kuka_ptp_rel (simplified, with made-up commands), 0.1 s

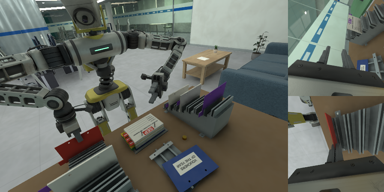R joints 103 70 -125 133 -103 70 -26, 302 -263 121, 0 0 -100, 100 0 0, 1. L joints 68 58 -100 122 -80 -23 -120, 441 44 259, 56 -83 2, -4 -6 -100, 37. Torso joints 464. Base. Camera 795 -216 544, -71 45 -54, 59 80 -11

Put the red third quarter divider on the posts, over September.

R: PTP_REL {A1 2.30, A2 0.32, A3 2.09, A4 0.79, A5 3.60, A6 2.91, A7 -0.31}
R: GRIP(0.0)
L: PTP_REL {A1 -1.58, A2 -0.61, A3 -0.35, A4 0.24, A5 -2.56, A6 -2.32, A7 -1.72}
